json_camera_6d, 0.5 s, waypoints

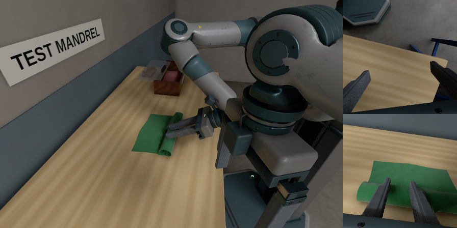R -1 67 715, -85 28 44, 23 -56 80, 40. L 121 143 334, 0 82 58, 20 57 -80, 128. Base. Camera 519, 0 -82 -58
{"right": {"position": [-0.001, 0.067, 0.715], "rotation": [-0.473, -0.778, -0.414, 0.226, -0.561, 0.796], "gripper": 0.040}, "left": {"position": [0.121, 0.143, 0.334], "rotation": [0.980, -0.112, 0.165, 0.199, 0.566, -0.800], "gripper": 0.128}, "base": [0.000, 0.000, 0.000]}

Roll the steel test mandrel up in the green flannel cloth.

{"right": {"position": [-0.082, 0.073, 0.741], "rotation": [-0.311, -0.812, -0.493, 0.220, -0.566, 0.794], "gripper": 0.043}, "left": {"position": [0.120, 0.144, 0.333], "rotation": [0.980, -0.113, 0.165, 0.200, 0.566, -0.800], "gripper": 0.128}, "base": [0.000, 0.000, 0.000]}
